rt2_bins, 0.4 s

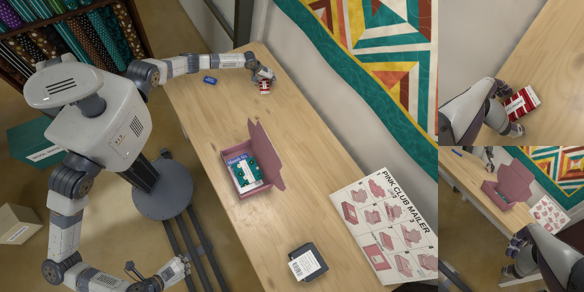R 441 -329 957, 8 15 -98, 46 87 17, 16, tips 9 10 125, 20 40 114, 5 42 112, -11 44 112, -28 57 109. L 453 723 822, -1 5 -100, -91 -41 -1, 80, tips 15 1 124, 21 -94 126, 4 -95 125, -12 -95 122, -27 -94 107. Base. Camera 592 -228 2021, -18 36 -92, 92 39 -2

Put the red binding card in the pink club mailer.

0 128 128 128 128 128 128 213 128 128 128 128 128 128 128 128 128 128 128 128 128 128 128 128 128 124 128 128 128 43 128 128 128 128 128 128 128 128 128 128 128 128 128 128 128 128 128 128
